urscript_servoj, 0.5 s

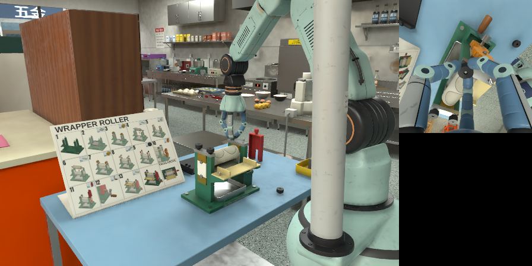R joints 11 19 111 1 45 166, 442 -85 198, 1 0 -100, -100 -4 -1, 18, tips 0 -16 146, 16 3 146, -14 13 146. Torso joints 310. Base. Camera -286 672 501, 74 -61 -27, -64 -77 0
servoj([0.1888, 0.3324, 1.9305, 0.0211, 0.7842, 2.9034])
rq_move(222)
set_thumb([0.000, -0.016, 0.146])
set_index([0.016, 0.003, 0.146])
set_middle([-0.014, 0.013, 0.146])
set_torso([0.310])
set_base([0.000, 0.000, 0.0000])

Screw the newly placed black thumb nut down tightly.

servoj([0.1878, 0.3305, 1.9306, 0.0205, 0.7868, 2.9129])
rq_move(192)
set_thumb([0.000, -0.026, 0.146])
set_index([0.025, 0.010, 0.146])
set_middle([-0.022, 0.016, 0.147])
